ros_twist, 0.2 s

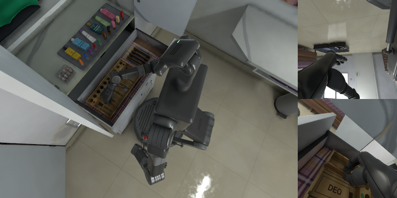R 434 61 623, 0 15 -99, 26 96 14, 1, tips 14 38 125, 23 54 125, 6 54 124, -10 43 56, -22 41 51. L -105 311 546, -92 -21 34, 40 -45 80, 96, tips 15 12 123, 21 -106 124, 4 -106 125, -13 -107 122, -28 -104 102. Base. Camera 117 309 1815, 4 -30 -95, -94 -34 7

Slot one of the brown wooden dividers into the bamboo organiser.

right_twist: {linear: {x: 0.007, y: 0.000, z: -0.010}, angular: {x: -0.04, y: -0.10, z: 0.05}}
right_gripper: {position: 0.000}
right_thumb: {thumb_x: 0.000, thumb_y: 0.000, thumb_z: 0.000}
right_index: {index_x: 0.000, index_y: 0.000, index_z: 0.000}
right_middle: {middle_x: 0.000, middle_y: 0.000, middle_z: 0.000}
right_ring: {ring_x: 0.000, ring_y: 0.000, ring_z: 0.000}
right_little: {little_x: 0.000, little_y: 0.000, little_z: 0.000}
left_twist: {linear: {x: 0.000, y: 0.000, z: 0.000}, angular: {x: 0.00, y: 0.00, z: 0.00}}
left_gripper: {position: 0.096}
left_thumb: {thumb_x: 0.000, thumb_y: 0.000, thumb_z: 0.000}
left_index: {index_x: 0.000, index_y: 0.000, index_z: 0.000}
left_middle: {middle_x: 0.000, middle_y: 0.000, middle_z: 0.000}
left_ring: {ring_x: 0.000, ring_y: 0.000, ring_z: 0.000}
left_little: {little_x: 0.000, little_y: 0.000, little_z: 0.000}
cmd_vel: {linear: {x: 0.000, y: 0.000}, angular: {z: 0.00}}
